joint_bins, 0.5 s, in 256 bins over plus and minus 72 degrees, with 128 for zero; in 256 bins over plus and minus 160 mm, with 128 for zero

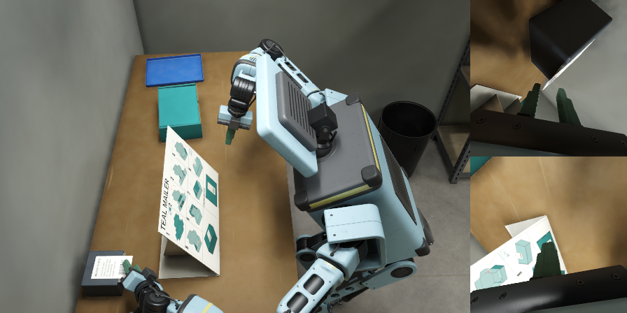R joints 145 53 -82 127 -75 89 -11, 421 -178 182, 26 17 -95, -97 5 -26, 0. L joints 108 53 -77 74 -40 40 -125, 704 259 88, 53 -78 -34, 58 3 82, 30. Torso joints 340. Base. Camera 332 948 1323, 4 -68 -74, -100 -2 -4

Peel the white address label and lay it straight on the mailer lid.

128 128 128 128 128 128 128 1 129 126 128 125 128 129 128 0 128 128 128 128
